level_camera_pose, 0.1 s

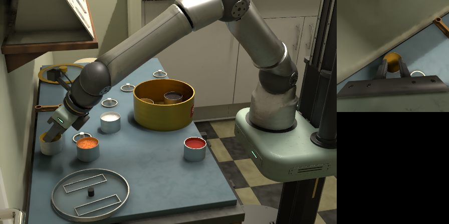R -286 566 910, -59 79 18, 29 0 96, 29. Base. Camera 1452, 1 48 88, 100 -2 0
R428642478441579518529500596029 B500500500

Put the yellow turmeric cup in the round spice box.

R431637476441579518530500595032
